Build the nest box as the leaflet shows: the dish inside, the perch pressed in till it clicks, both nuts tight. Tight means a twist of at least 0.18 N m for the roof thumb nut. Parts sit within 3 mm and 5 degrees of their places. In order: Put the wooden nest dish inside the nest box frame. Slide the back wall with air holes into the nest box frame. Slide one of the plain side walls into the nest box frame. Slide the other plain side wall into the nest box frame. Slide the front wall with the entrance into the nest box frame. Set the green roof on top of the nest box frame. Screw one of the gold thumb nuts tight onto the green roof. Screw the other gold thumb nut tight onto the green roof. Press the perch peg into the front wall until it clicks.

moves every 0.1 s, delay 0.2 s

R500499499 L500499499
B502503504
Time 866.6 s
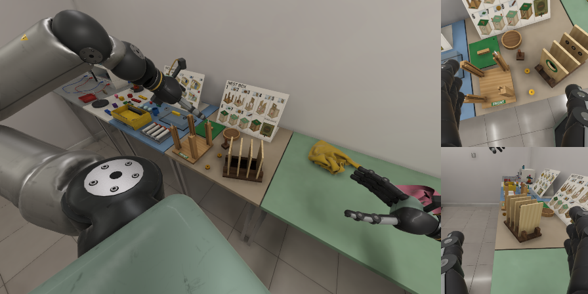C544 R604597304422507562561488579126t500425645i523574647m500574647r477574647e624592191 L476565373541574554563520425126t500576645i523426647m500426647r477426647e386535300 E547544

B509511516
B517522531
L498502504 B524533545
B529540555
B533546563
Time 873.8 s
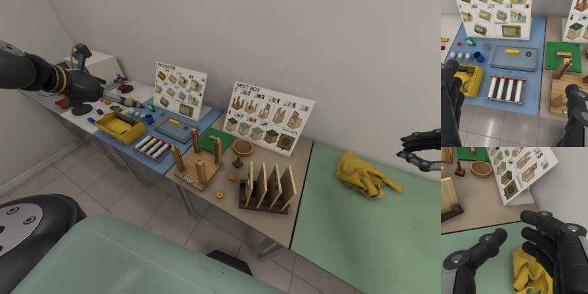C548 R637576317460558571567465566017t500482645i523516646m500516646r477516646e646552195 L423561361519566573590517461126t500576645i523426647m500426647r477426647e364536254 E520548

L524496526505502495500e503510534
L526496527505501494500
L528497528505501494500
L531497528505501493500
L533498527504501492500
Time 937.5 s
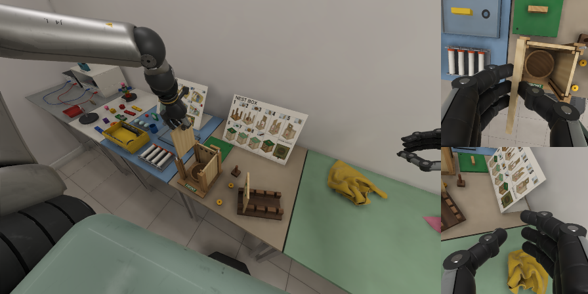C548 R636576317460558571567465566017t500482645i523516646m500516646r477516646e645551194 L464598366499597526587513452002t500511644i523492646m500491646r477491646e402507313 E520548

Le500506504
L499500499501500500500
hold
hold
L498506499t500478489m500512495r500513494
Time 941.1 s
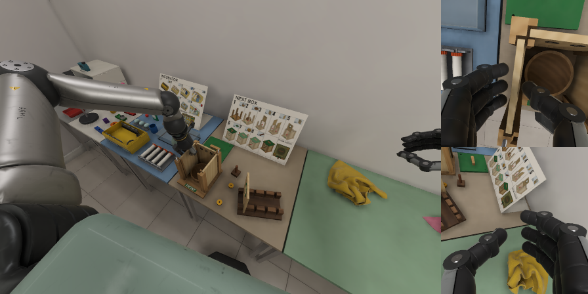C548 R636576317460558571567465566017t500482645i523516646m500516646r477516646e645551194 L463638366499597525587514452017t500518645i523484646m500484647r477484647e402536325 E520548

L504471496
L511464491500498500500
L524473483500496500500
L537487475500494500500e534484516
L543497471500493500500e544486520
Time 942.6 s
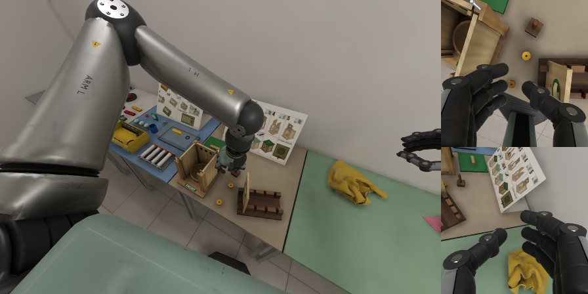C548 R636576317460558571567465566017t500482645i523516646m500516646r477516646e645551194 L515623332492596525597513480017t500518645i523484646m500484647r477484647e458514333 E520548

L533507477500494499500e543504487
L520512485e532501488
L506515495e516503495
L499510499
hold
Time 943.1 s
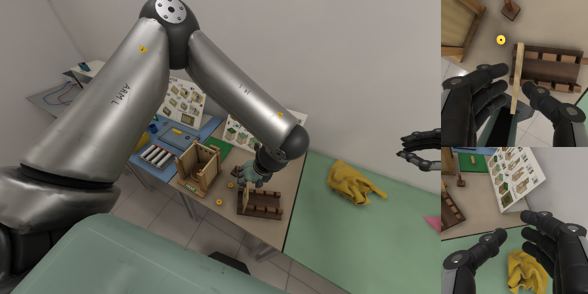C548 R636576317460558571567465566017t500482645i523516646m500516646r477516646e644552194 L531628321490596525599513490017t500518645i523484646m500484647r477484647e482514326 E520548

hold
hold
L499503500
L498508500
L498512500
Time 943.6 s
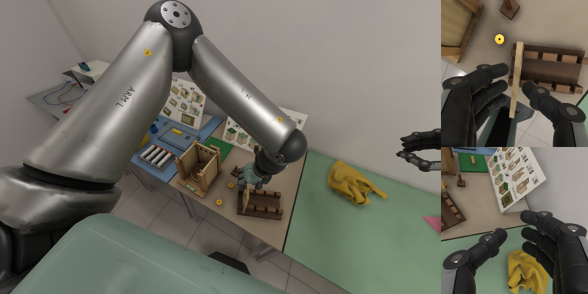C548 R636576317460558571567465566017t500482645i523516646m500516646r477516646e645551194 L532630321491596525599512490017t500518645i523484646m500484647r477484647e484515325 E520548

L498514499499499500500
L498512499
L498510499500500500500
L499505499
hold
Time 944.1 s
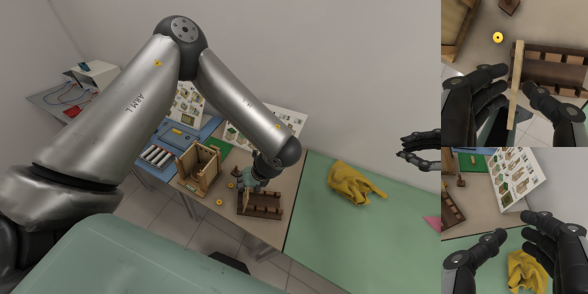C548 R636576317460558571567465566017t500482645i523516646m500516646r477516646e645551194 L531636321490597524599512490017t500518645i523484646m500484647r477484647e485519327 E520548

hold
Lt500498500i500501500m500502500r500502500
Lt500495500i500505500m500505500r500505500
Lt500495500m500505500r500505500
Lt500495500i500505500m500505500r500505500
Lt500495500i500505500m500505500r500505500
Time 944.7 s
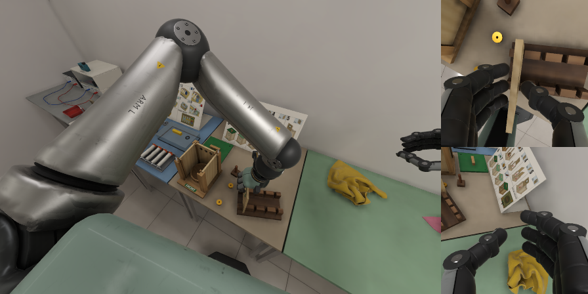C548 R636576317460558571567465566017t500482645i523516646m500516646r477516646e645551194 L531637321490597524599512490012t500516645i523486647m500486647r477486647e486520327 E520548

Lt500495500i500505500m500505500r500505500
Lt500499500i500505500m500501500r500503500
L498500500t500491496i500504498m500504498r500505498
Lt500482491i500508496m500509496r500509496
Lt500475486i500511494m500513494r500512494
Lr500512494
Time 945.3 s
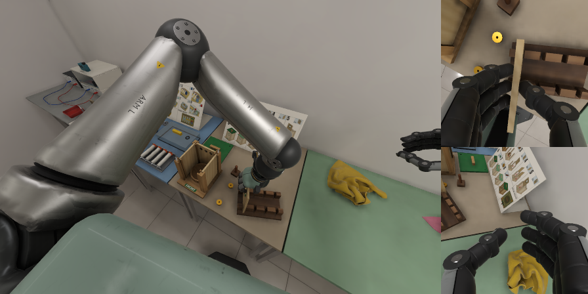C548 R636576317460558571567465566017t500482645i523516646m500516646r477516646e645551194 L531637322490597524599512490005t500513646i523491647m500491647r477491647e486520327 E520548

Li500512494m500513494r500513494
L499499499
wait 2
L499492499
L499483499
L498473500
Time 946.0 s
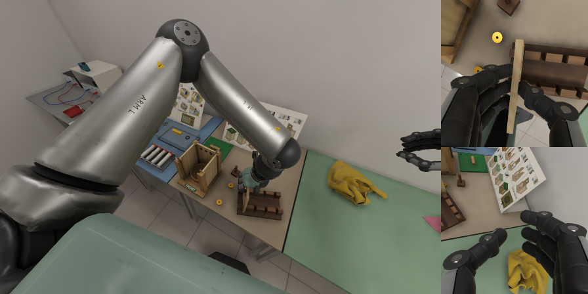C548 R636576317460558571567465566017t500482645i523516646m500516646r477516646e645551194 L531637321490597524599512490002t500511645i523491646m500491646r477491647e486520327 E520548

L495466500500498500500
L486462504500493499500
L476460508499488499500
L469462510498485499500e462477499
L466463512498483499500e463471492
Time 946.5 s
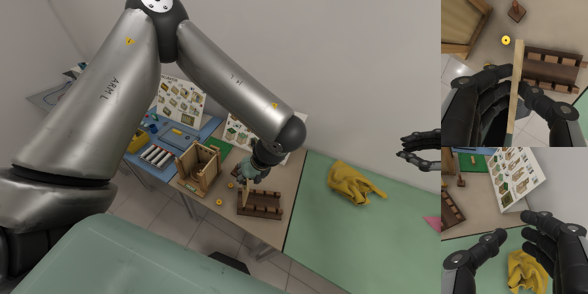C548 R636576317460558571567465566017t500482645i523516646m500516646r477516646e644551194 L527621323490597523599511497002t500511645i523491646m500491646r477491647e478511326 E520548

L467464511499483500500e465470488
L468463510499483500500e465477489
L467463511499483500500e465477485
L465466512499482500500e468477482
L461472514500480501500e468485486
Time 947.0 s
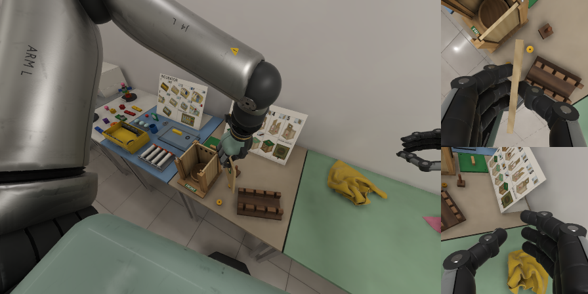C548 R636576317460558571567465566017t500482645i523516646m500516646r477516646e645551194 L510600329485598516595510528002t500511645i523491646m500491646r477491647e456496322 E520548

L457480515500478501500e468495493
L454490516500476501500e471496492
L453496517500475502500e476495491
L455499516501476502500e479500495
L459500514501478502500e480505499
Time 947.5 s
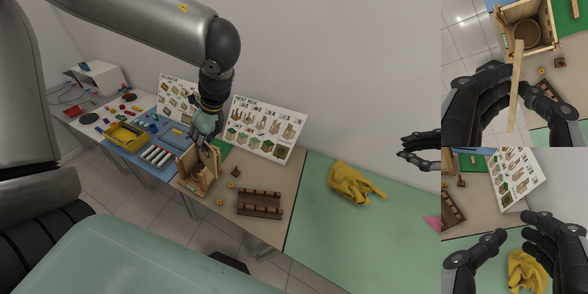C548 R636576317460558571567465566017t500482645i523516646m500516646r477516646e645551194 L488589338479597508575511565002t500511645i523491646m500491646r477491647e437489315 E520548

L466504512501483502500
L476509508501489502500
L488513504500494502500
L496514500500498501500
L499509499
